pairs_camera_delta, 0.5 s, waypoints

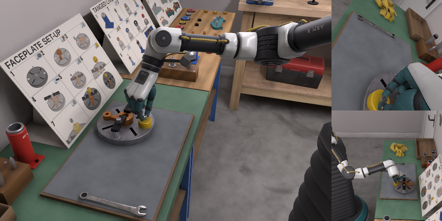R -63 13 934, 1 81 59, -57 49 -66, 0, tips 15 37 124, 16 60 125, 6 44 71, -10 40 63, -21 40 57. Base. Camera 633, 0 -81 -58

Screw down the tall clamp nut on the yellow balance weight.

position x=+1 y=+0 z=-1 rotation rx=-0.3 ry=+37.5 rz=+27.9 thumb thumb_x=+2 thumb_y=+12 thumb_z=-4 index index_x=+2 index_y=-13 index_z=-5 middle middle_x=+0 middle_y=+0 middle_z=-5 ring ring_x=+0 ring_y=+1 ring_z=-5 little little_x=+0 little_y=+0 little_z=-3 | base forward=+0 left=+0 turn_left=+0.0
